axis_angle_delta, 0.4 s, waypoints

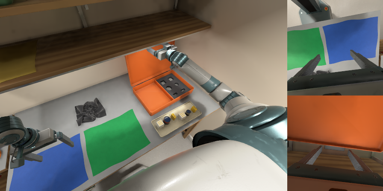R 776 -454 1148, 99 10 -7, -10 100 0, 110. L 439 269 959, 0 0 -100, 0 100 0, 128. Base. Head -28 52. Camera 122 -36 1573, 54 -29 -79, -47 -88 0

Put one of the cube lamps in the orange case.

right position: -9.6 -0.7 -2.4; rotation: -0.10 0.99 -0.04 13.2
left position: 0.0 0.0 0.0
